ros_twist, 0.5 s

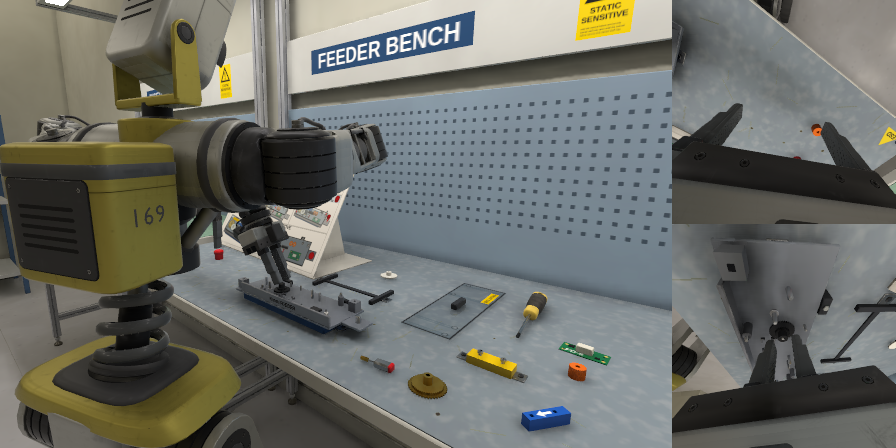R 319 -30 60, -3 -44 -90, 100 -9 0, 23. L 378 251 102, 0 0 -100, 0 100 0, 110. Base. Camera -381 -443 343, 91 36 -20, 37 -93 0

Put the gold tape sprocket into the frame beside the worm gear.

right_twist: {linear: {x: 0.001, y: 0.016, z: 0.072}, angular: {x: 0.85, y: -0.08, z: 0.00}}
right_gripper: {position: 0.023}
left_twist: {linear: {x: 0.000, y: 0.000, z: 0.000}, angular: {x: 0.00, y: 0.00, z: 0.00}}
left_gripper: {position: 0.110}
cmd_vel: {linear: {x: 0.000, y: 0.000}, angular: {z: 0.000}}
